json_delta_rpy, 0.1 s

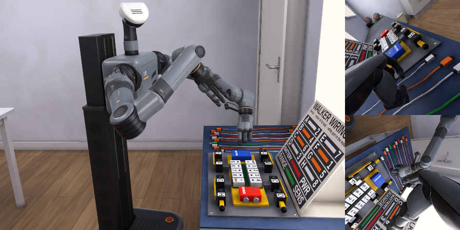R 455 -145 291, 69 -24 -68, 0 94 -33, 96, tips 17 -13 122, 29 106 123, 6 107 125, -18 107 121. L 536 61 32, 1 -1 -100, -10 99 -1, 7, tips 18 -30 107, 25 -63 109, 6 -44 75, -13 -40 67. Base. Camera 609 -1358 623, -26 92 -30, 97 26 -5

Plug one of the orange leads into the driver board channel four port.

{"left": {"position": {"x": 0.1, "y": 0.1, "z": -0.6}, "grip": 0.06}}
